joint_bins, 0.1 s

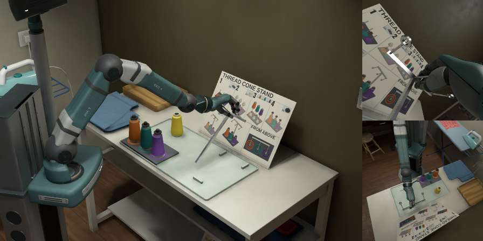R joints -37 30 101 -23 -8, 617 434 221, 51 28 -81, 58 58 57, 5, tips 16 37 126, 22 56 125, 5 57 125. Torso joints 554. Base. Camera 830 -1417 1274, -20 84 -50, 98 22 -1

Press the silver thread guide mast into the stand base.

127 127 133 111 129 0 128 128 128 128 128 128 128 128 128 128 128 128 128
